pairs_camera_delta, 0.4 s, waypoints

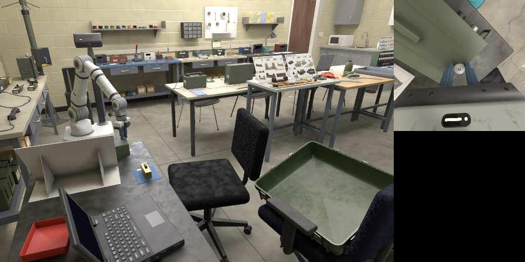R -470 40 1599, 0 92 40, 35 -37 86, 25. Base. Camera 1448, -1 -92 -39

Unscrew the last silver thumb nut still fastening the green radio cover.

position x=+0 y=-2 z=-1 rotation rx=+0.0 ry=-45.2 rz=-19.9 grip=-25
